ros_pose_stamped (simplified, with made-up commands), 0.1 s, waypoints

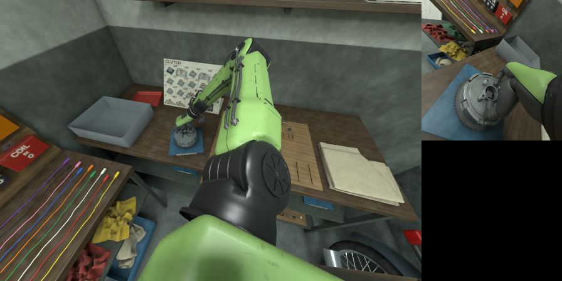R 420 -482 73, 0 -2 -100, 90 43 -1, 26, tips 16 19 107, 17 74 108, 6 45 63, -10 43 56. Base. Head -66 52. Camera 81 -69 667, 25 -56 -79, -91 -41 0
pose: {position: {x: 0.4197, y: -0.4817, z: 0.0727}, orientation: {x: 0.534, y: 0.846, z: -0.007, w: 0.005}}
gripper: {position: 0.0261}
thumb: {thumb_x: 0.0160, thumb_y: 0.0185, thumb_z: 0.1067}
index: {index_x: 0.0167, index_y: 0.0739, index_z: 0.1078}
middle: {middle_x: 0.0063, middle_y: 0.0454, middle_z: 0.0628}
ring: {ring_x: -0.0100, ring_y: 0.0433, ring_z: 0.0560}
base: {forward: 0.0000, left: 0.0000, turn_left: 0.000}
head: {pan: -1.153, tilt: 0.909}

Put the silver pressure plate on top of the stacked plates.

pose: {position: {x: 0.4191, y: -0.4818, z: 0.0961}, orientation: {x: 0.530, y: 0.848, z: -0.005, w: 0.006}}
thumb: {thumb_x: 0.0159, thumb_y: 0.0185, thumb_z: 0.1067}
index: {index_x: 0.0167, index_y: 0.0740, index_z: 0.1078}
middle: {middle_x: 0.0063, middle_y: 0.0444, middle_z: 0.0678}
ring: {ring_x: -0.0100, ring_y: 0.0413, ring_z: 0.0600}
head: {pan: -1.146, tilt: 0.909}
